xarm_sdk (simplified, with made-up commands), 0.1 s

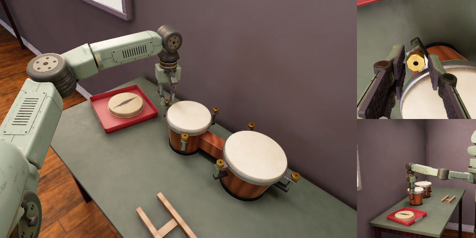R 800 -211 177, 0 0 -100, 43 -90 0, 29. Base. Camera 122 -303 697, 74 4 -68, 12 -99 7
arm.set_servo_cartesian([799.5, -210.9, 177.1, -179.9, 0.1, 25.5])
arm.set_gripper_position(209)
base.move(0.0, 0.0, 0.0)

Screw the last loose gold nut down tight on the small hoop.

arm.set_servo_cartesian([799.6, -211.1, 177.0, -179.9, 0.1, 55.0])
base.move(-0.2, 0.0, 0.0)
